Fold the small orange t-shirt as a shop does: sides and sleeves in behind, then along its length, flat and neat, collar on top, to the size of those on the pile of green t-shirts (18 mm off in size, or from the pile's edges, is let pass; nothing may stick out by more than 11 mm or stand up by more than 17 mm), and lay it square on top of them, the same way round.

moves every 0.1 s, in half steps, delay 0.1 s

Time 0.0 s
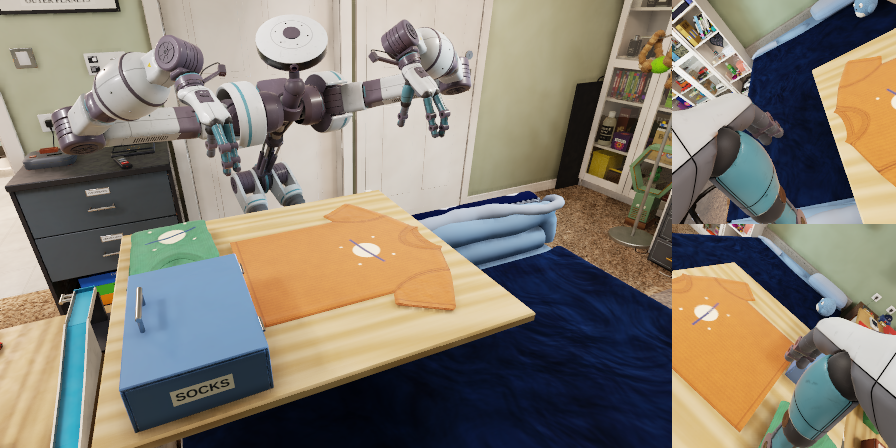C527 R423579490500600501558501419119t521486652i530630654m506630655e308573542 L552576546501600500441500581119t522514652i530370654m506370654e602559655

hold
Rt500503501i500497501m500496500 L498502496t500497501i500503501m500504500
R502502496t500507501i500493501m500493500 L496504492t500493501i500507501m500507500
R504506492500502500500t500510501i500490501m500490500 L491506484500502500500t500490501i500510501m500510500
R507510488500504500500t500511500i500490500m500489500 L485510475500504500500t500489500i500510500m500511500
R509514486500506500500t500510500i500490500m500489500 L479516467500506500500t500490500i500510500m500511500
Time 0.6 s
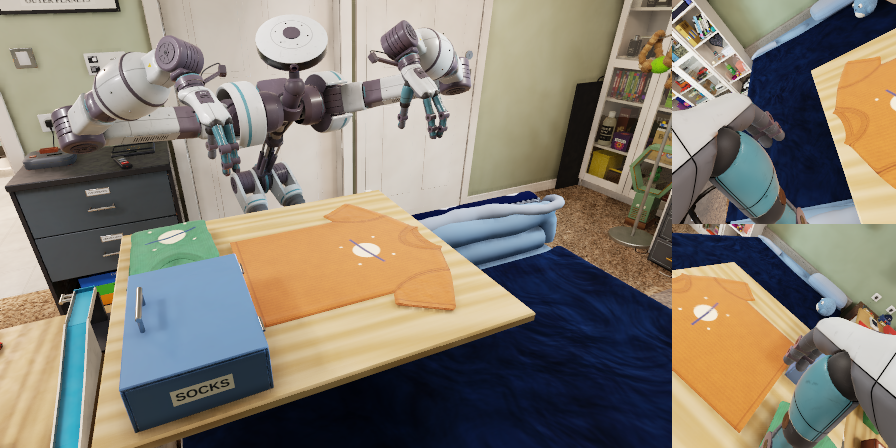C527 R423580489499600501558501419108t521494653i530622655m506623654e308573542 L552577544501600500442500581108t522506653i530378655m506377654e601559654

R509518482500506500500t500510500i500490500m500489500 L478522461500506500500t500490500i500510500m500511500
R511520482500506500500t500510500i500490500m500490500 L476524457500506500500t500490500i500510500m500511500
R513524481500506500500t500511500i500490500m500489500 L476528457500508500500t500489500i500510500m500511500e492506466
R511528480498508498500t500511500i500490500m500489500 L474532459498508500500t500489500i500511500m500511500
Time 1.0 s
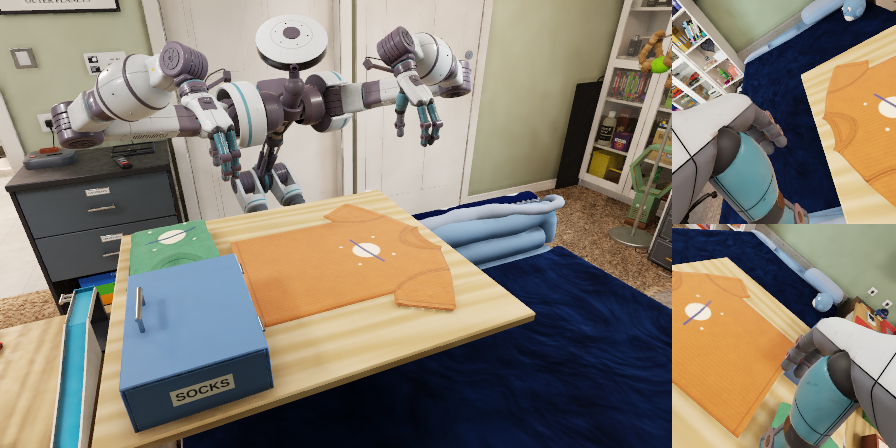C527 R425583486499600501554501416082t522506653i530609655m506609654e309569542 L547581537501600501445500584082t522494653i530391655m506391654e600561646

R511530482498508498500t500511500i500489500m500489500 L476532461498508500500t500489500i500511500m500511500
R511530484500508500500t500510500i500489500m500489500 L476534461498508502500t500490500i500511500m500511500
R511534482500508500500t500508500i500495500m500495500 L480536463500506502500t500492500i500505500m500505500
R511536482498508500500t500502500i500496500m500496500 L482538465500506500500t500498500i500504500m500503500
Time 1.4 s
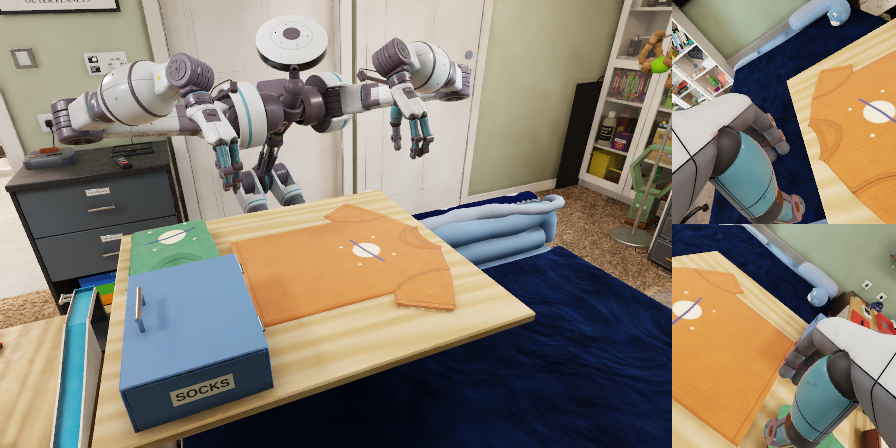C527 R428589482499600501550501413055t521520653i530595655m506595655e310566541 L542588528500600500450500587055t522480653i530405655m506405654e598563638

R509538484498506498500t500502500 L481540467498508500500t500498500m500501500
R509540486500506498500i500496500 L481542469498508500500i500503500m500502500e493518478
R509540486500508500500t500506499i500495499m500497499 L483544473500508500500t500494499i500505499m500503499e495518482
R511540486498508500500t499500500i500500499m500499500 L485542475500508500500t499500500i500500499m499500500e497518486
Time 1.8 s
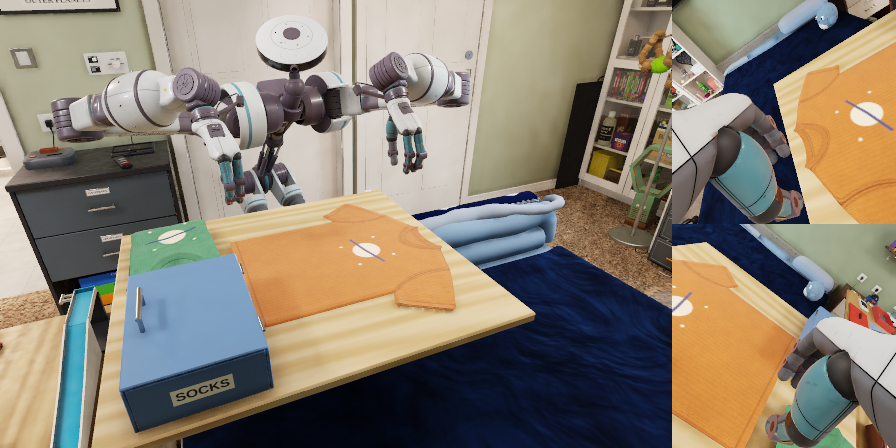C527 R430597479500600501545501411047t521523653i530591655m506591654e311566541 L538597521500600500455500589047t522477653i530409655m506408654e596568633

R511544486498506500500t499500500i500502500m500501500 L487544477498508502500t499500500i500498500m500499500
R509544486500506500500t500499500 L489546479498506502500t500501500
R507544486500508500500m500501500 L489548481500506500500
R507546488 L491548484500506500500
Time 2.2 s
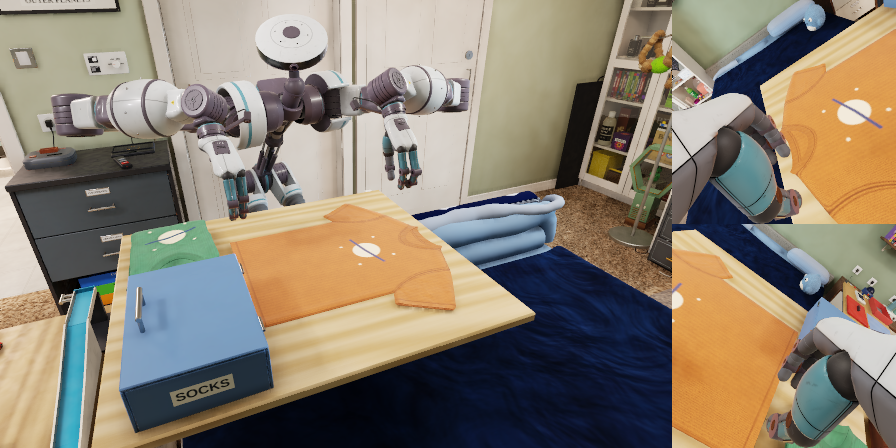C527 R432606476499600500540500408046t521525653i530591655m506591654e312562539 L535606516500600500460500592046t521475653i530409655m506409654e595572629

R506550490498504498500 L491550486
R506550490 L493552488498502500500e500524496
R506552490 L493552488
R504550492500500500500 L496548492
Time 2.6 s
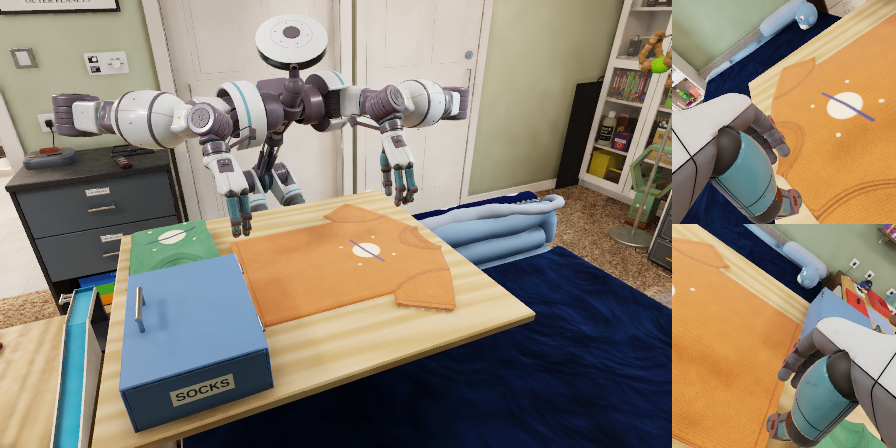C527 R433616473500600500537500407046t521525653i530591655m506591654e314562538 L533617513500600500463500593046t521475653i530409655m506409654e595578627

R504546494 L496544494
R502534496 L498534496
R500522496 L498524498
R500510498 L500514500
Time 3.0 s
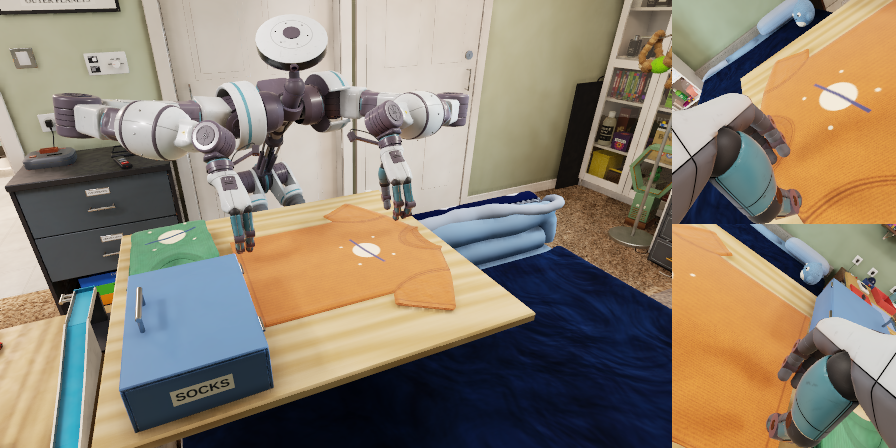C527 R434626472500600500537500407046t521525653i530591655m506591654e315562537 L532626511500600500463500593046t521475653i530409655m506409654e594583626

R500504500
L500500500
hold
hold
R500506500 L500504500
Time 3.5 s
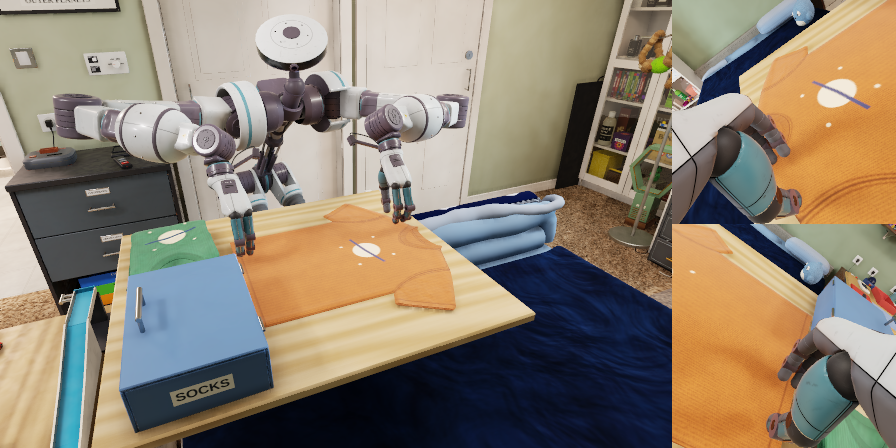C527 R434627472500600500537500407046t521525653i530591655m506591654e315562536 L532628511500600500463500593046t521475653i530409655m506409654e594584626

R502512500498500500500 L500512498498500500500
R502518500 L502518496496500500500
R500520500496500500500 L502520496496500498500
R500518500 L500516498
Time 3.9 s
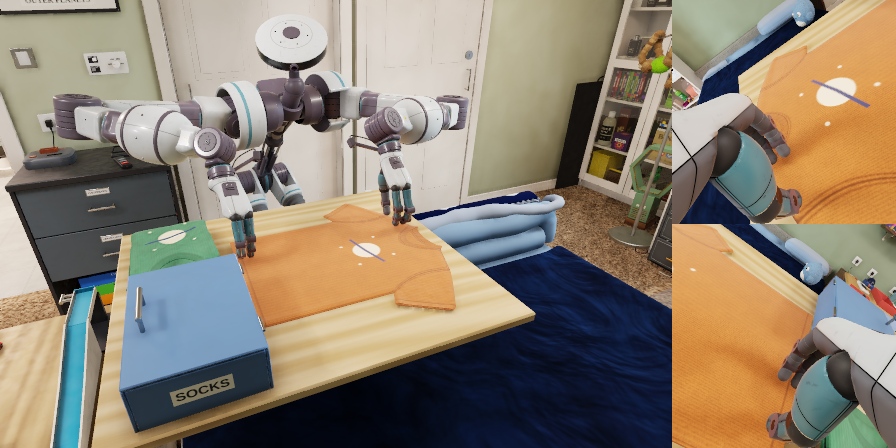C527 R434630472500600499537499407046t521525653i530591655m506591654e315562536 L532630510500600498463502593046t521475653i530409655m506409654e594586626

R500512500 L498512500498500500500
R500506500 L500506500
R500506500 L502506500
Rt500499501 L500508500
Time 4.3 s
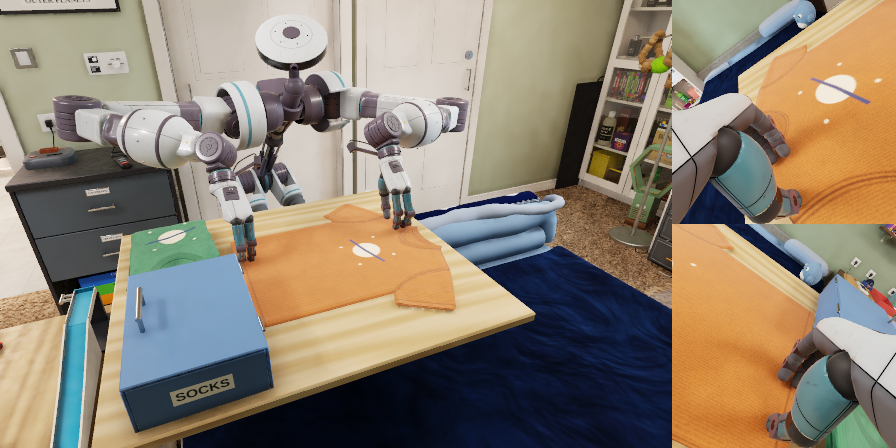C527 R434632472500600498537498407046t521525653i530591655m506591654e315563536 L532632510501600497463503593046t522475653i530409655m506408654e595588627

Lt500501501
R500508498
Lt500502501
R500508500t501498500
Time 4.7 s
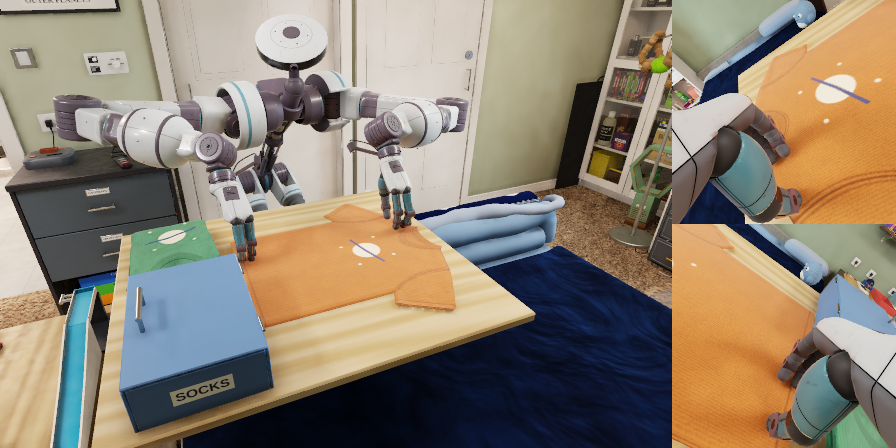C527 R434632472500600498537498407045t521526653i530591655m506591654e315563536 L532632510501600497463503593045t522474653i530409655m506408654e594588627

hold
Lt499503500
Rt501497500
hold
Rt501497501 Lt500503501
hold
Rt501497501 L500506498500500500500t500504501
R500506498504500500500 L502508498504500500500
R500508498506500502500t501496501 L502508498506500502500
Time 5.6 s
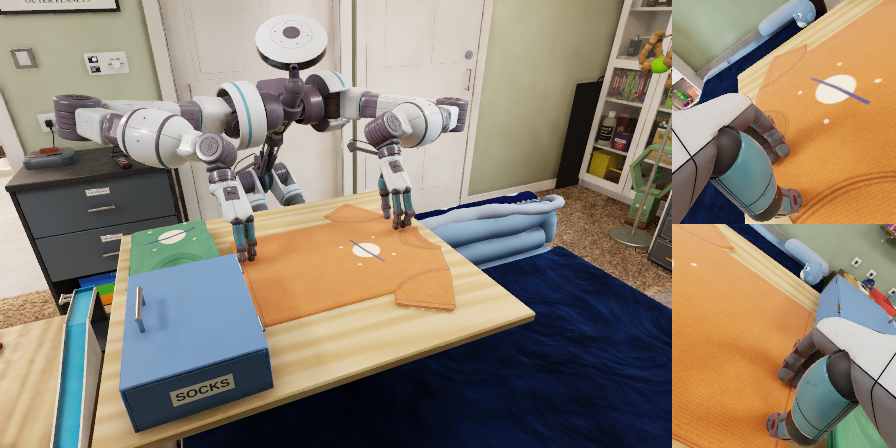C527 R434632472500600498537498407045t521526653i530591655m506591654e315563536 L532632510500600498463502593045t521474654i530409655m506408654e594588626

hold
R500506500t501497500 L500506500502500500500t500503500
hold
hold
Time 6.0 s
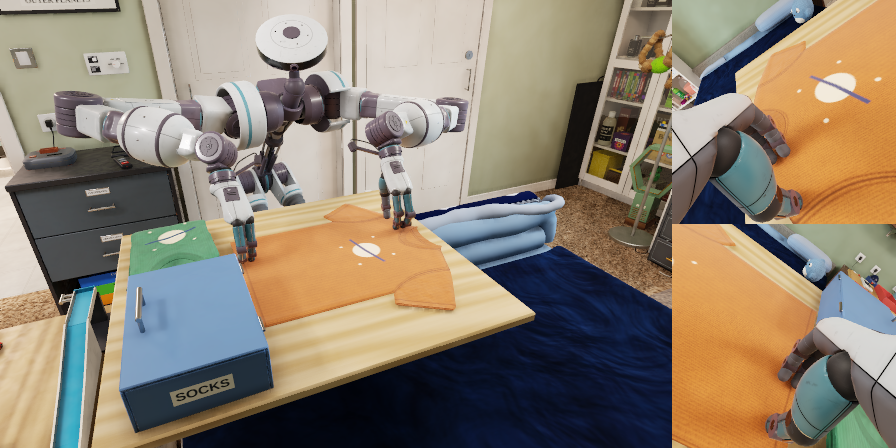C527 R434632472499600500537501407047t522524654i530591655m506591654e316561535 L532632510500600500463500593047t521477654i530409655m506409654e594587626

Lm500500501
Lt500501499
Ri500501500 Lt500500499m499500501
Rt501499500m500500501
Rt500501500i500498500m500499500 Lt500499500i500502500m500502500
R500508500t500505500i500495500m500495500 Lt500496500i500505500m500505500
Rm500495500 L502508500500500500500
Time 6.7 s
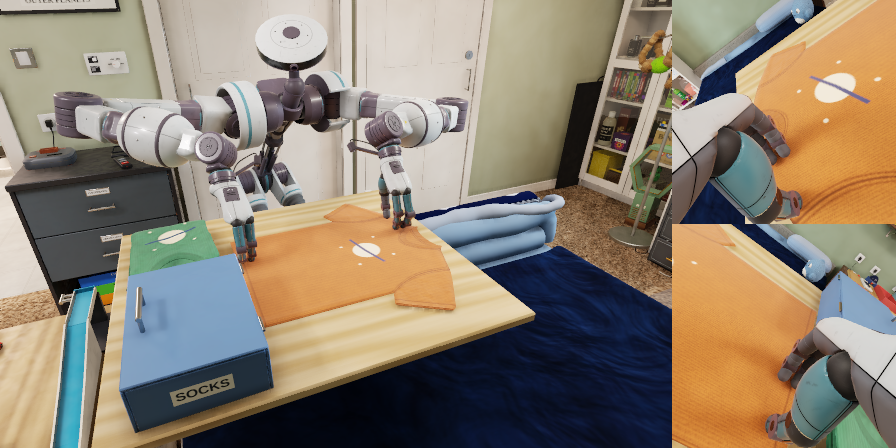C527 R434632471499600500537500407046t522524653i530590655m506591654e316561535 L532632510500600500463500593046t521476653i530410655m506410654e594587625

Rt500505500i500495500m500495500 Lt500496500i500505500m500505500
Rt500505500i500495500m500495500 Lt500497500i500505500m500504500
Ri500495500m500495500 L500508500t500497500i500505500m500504500
Rt500505500i500495500m500495500 Lt500497500i500505500m500504500
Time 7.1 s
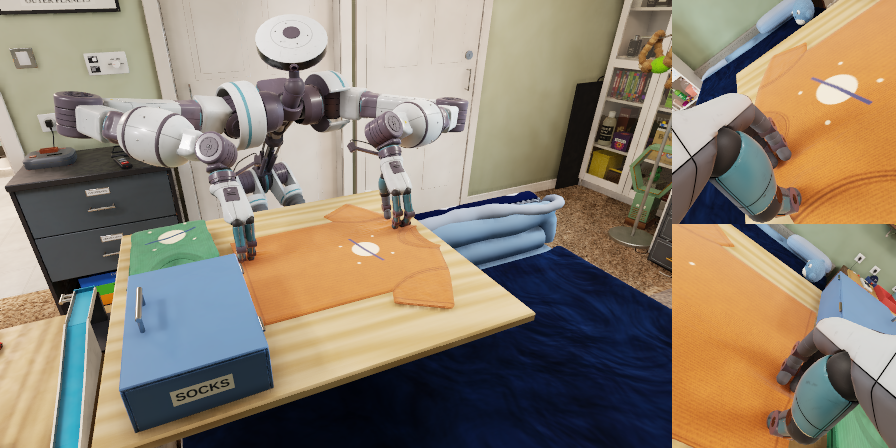C527 R434632472500600500537500407035t521529653i530584655m506584654e316561535 L532632510501600499463501593036t522472653i530415655m506416654e594588626

Rt500505500i500495500m500495500 Lt500496501i500506500m500504501
Rt500505500i500495500m500495500 Li500506500m500504501
Rt500505500i500494500m500495500 Lt500495500i500506500m500505500
Rt500505500i500494500m500495500 Lt500493500i500506500m500505500
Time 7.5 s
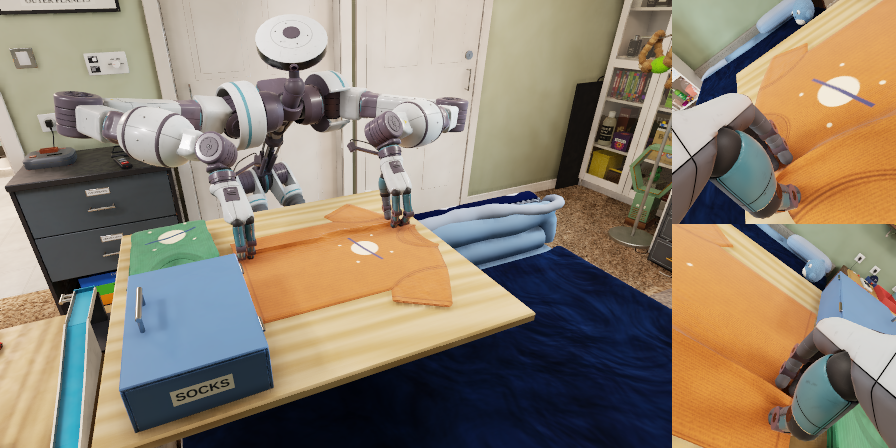C527 R434632472500600500537500407024t521533654i530578655m506578654e316561535 L532632510500600499463501593028t522470654i529422655m506421655e594588626

Rt500506500i500494500m500495500 Li500506500m500505500
Rt500506500i500494500m500495500 Lt500494499i500507499m500505500
Rt500506500i500494500m500495500 L500508500t500493499i500507499m500505500
Rt500506500i500494500m500495500 Li500506500m500505500
